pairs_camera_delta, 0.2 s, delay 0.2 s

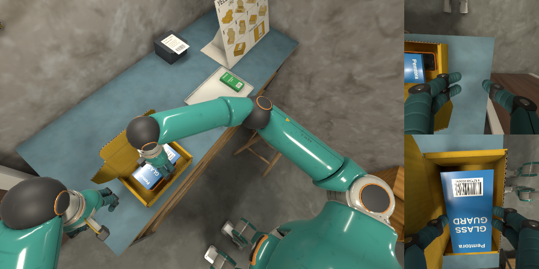R -144 96 603, -9 42 90, 76 61 -21, 70, tips 0 -47 146, 12 40 147, -12 40 147. L -260 200 471, -12 44 89, -62 66 -41, 33, tips 0 26 145, 12 -24 146, -12 -24 147. Base. Camera 1552, 11 -42 -90

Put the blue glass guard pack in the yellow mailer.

R: position x=-8 y=+12 z=+28 rotation rx=+0.0 ry=+0.1 rz=+0.0 grip=-14 thumb thumb_x=+0 thumb_y=+9 thumb_z=-1 index index_x=+0 index_y=-7 index_z=+0 middle middle_x=+0 middle_y=-8 middle_z=-1 | L: position x=+0 y=+0 z=+0 grip=-1 thumb thumb_x=+0 thumb_y=+0 thumb_z=+0 index index_x=+0 index_y=+0 index_z=+0 middle middle_x=+0 middle_y=+0 middle_z=+0 | base forward=+0 left=+0 turn_left=+0.0
